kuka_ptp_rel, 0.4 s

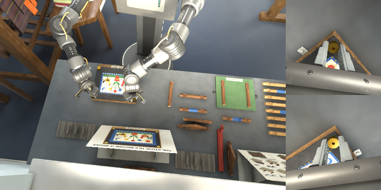R joints 89 19 -110 66 -71 7 -28, 621 -231 56, 0 0 -100, -25 -97 0, 24. L joints 93 -8 -126 59 -59 21 25, 597 22 56, 0 0 -100, 68 -73 0, 24. Torso joints 688. Base. Camera 976 147 1179, -35 -6 -94, -20 98 1

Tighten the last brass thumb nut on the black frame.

R: PTP_REL {A1 1.26, A2 -0.02, A3 -0.52, A4 0.59, A5 -0.50, A6 0.99, A7 51.04}
R: GRIP(16.0)
L: PTP_REL {A1 1.82, A2 -0.37, A3 -1.74, A4 0.98, A5 1.28, A6 2.22, A7 -49.22}
L: GRIP(15.9)
SET_torso({t1 -10.2})
